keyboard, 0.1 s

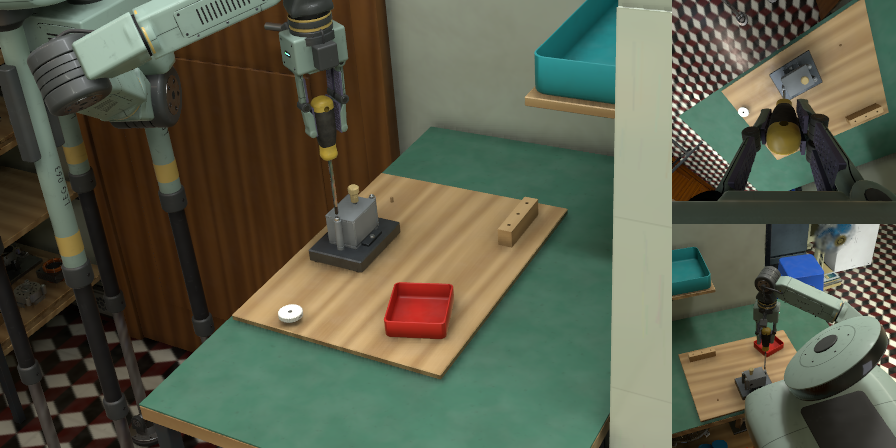R -105 743 1518, 0 100 0, 88 0 47, 31. Base. Camera 1008, -6 52 85, 99 11 0

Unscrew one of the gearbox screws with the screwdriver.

> d1 s1 e13 x31
